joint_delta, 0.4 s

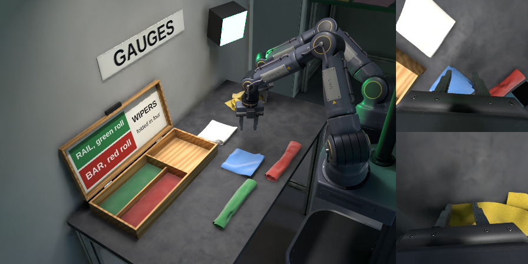R joints 18 60 24 71 -49 60 -129, 591 -244 14, 0 0 -100, 48 87 0, 45. L joints -56 60 -60 95 37 54 -66, 487 80 106, 4 0 -100, -81 -58 -3, 47. Torso joints 492. Base. Camera -94 1193 1068, 48 -63 -62, -82 -56 -7

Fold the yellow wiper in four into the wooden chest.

R500501500500500500500494 B500500500
